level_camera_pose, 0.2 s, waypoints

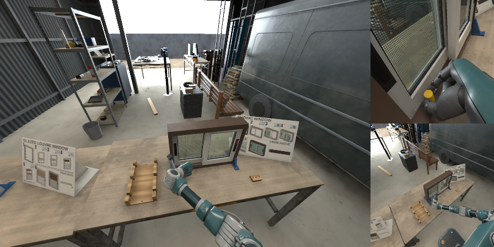R -15 694 512, -22 71 66, 94 -2 33, 6, tips 16 31 124, 16 60 126, 7 45 63, -10 43 56, -22 41 51. Base. Head -8 35. Camera 749, 0 57 82, 100 0 0
R496674378478571566594498533006t500500500i500500500m500500500r500500500l500500500 B500500500 E500500

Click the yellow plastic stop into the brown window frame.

R496675378478571566594498533000t501509498i501490497l501499501
